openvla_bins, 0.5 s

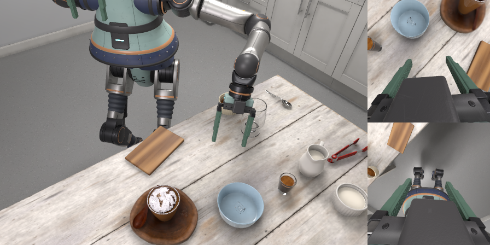R -275 -314 828, 1 70 72, -98 -13 13, 80. L 139 53 866, -16 93 33, -99 -17 1, 80. Camera 787, -1 -70 -72

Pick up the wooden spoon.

128 128 128 128 128 128 255 13 169 108 82 154 148 255
